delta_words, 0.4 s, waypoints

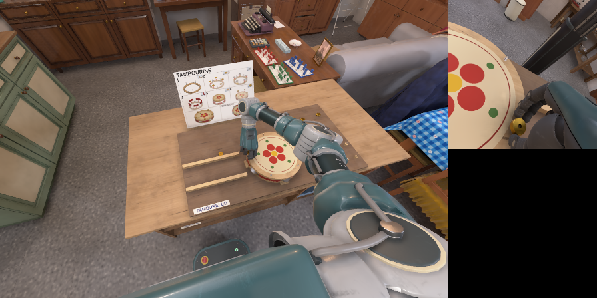R 124 683 415, 0 100 0, 6 0 -100, 24, tips 15 27 125, 24 66 125, 6 67 125, -10 40 66, -21 39 59. Base. Camera 762, 0 84 54, 100 0 0

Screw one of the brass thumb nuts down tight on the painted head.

R right 0 cw 9 close 20t501513497i499493498m500494498r500500498l501500499 B500499500
